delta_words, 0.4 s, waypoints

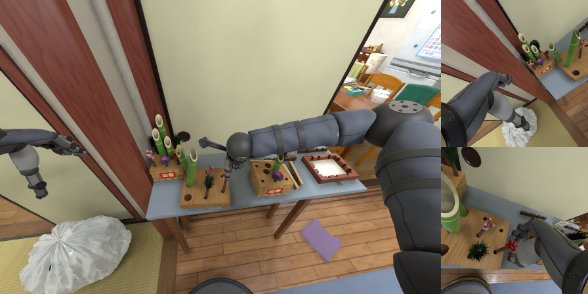R 34 461 360, -13 98 -15, 20 17 97, 26, tips 15 25 124, 24 65 125, 6 67 125, -10 40 63, -21 39 56. L -360 269 216, 0 100 0, 5 0 -100, 96, tips 15 12 123, 21 -106 124, 4 -106 125, -13 -107 122, -28 -104 102. Camera 600, 1 67 74, 100 -1 0

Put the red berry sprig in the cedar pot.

R right 22 up 55 away 2 tipnear 1 close 15t500505499i500496499m500499500r500501498l501501498 L right 0 tipaway 0
